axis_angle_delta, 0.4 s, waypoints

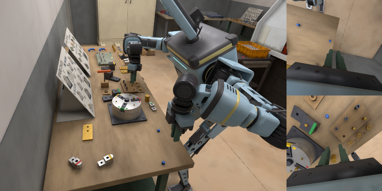R 385 -152 110, 1 1 -100, -54 -84 -1, 28. L 379 427 182, -1 0 -100, 1 100 0, 12. Base. Camera 672 862 661, -29 -80 -53, -95 29 8

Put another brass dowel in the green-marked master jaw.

right position: -2.0 -8.4 -3.3; rotation: -0.74 0.67 -0.07 0.3
left position: 0.0 0.0 0.0; rotation: 0.99 0.13 -0.05 0.1
